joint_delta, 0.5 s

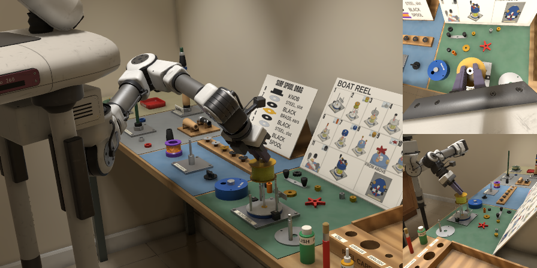R joints -35 107 81 136 109 97 -109, 639 -176 167, 63 7 -77, 12 -99 0, 15. Torso joints 595. Camera -443 -1269 744, 60 74 -31, 76 -65 -8

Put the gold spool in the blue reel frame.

R501493519507518495491485
